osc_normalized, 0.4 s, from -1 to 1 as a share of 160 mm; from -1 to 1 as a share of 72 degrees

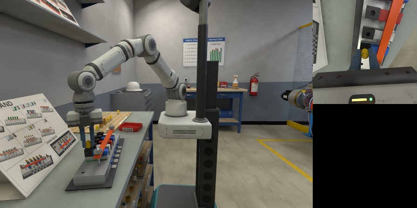R 391 564 106, -1 0 -100, -90 -43 1, 17. Base. Camera 89 1102 347, 9 -98 -18, -100 -9 -2

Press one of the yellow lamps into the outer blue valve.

[0.001, -0.007, -0.045, 0.000, 0.000, 0.000, 0.86, 0.000, 0.000, 0.000]
